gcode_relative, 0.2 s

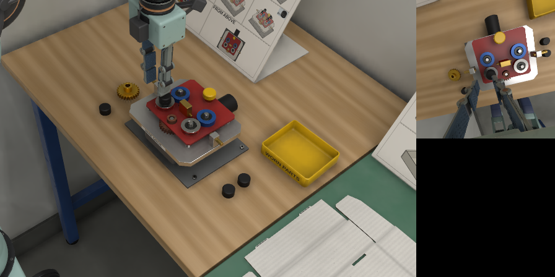R 480 147 147, 0 2 -100, 12 -99 -2, 34. Base. Camera 56 -583 939, 40 52 -75, 83 -56 6

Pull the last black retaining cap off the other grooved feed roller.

G91 G1 X8.7 Y-12.7 Z-16.0 A-0.2 B-0.2 C0.0 S33.8
